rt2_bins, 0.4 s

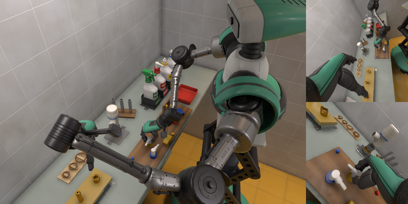R 369 55 872, 2 0 -100, 100 0 2, 12, tips 15 33 124, 24 61 126, 6 60 125, -10 40 61, -21 40 55. L 438 422 1259, 0 1 -100, -35 94 0, 96, tips 15 12 123, 21 -106 124, 4 -106 125, -13 -107 122, -28 -104 102. Base. Camera 156 784 1823, 19 -72 -67, -97 -24 -2

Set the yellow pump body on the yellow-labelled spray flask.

0 144 104 178 128 130 170 255 128 128 128 128 128 128 128 128 128 128 128 127 128 128 127 128 128 128 128 128 128 0 128 128 128 128 128 128 128 128 128 128 128 128 128 128 128 128 128 128
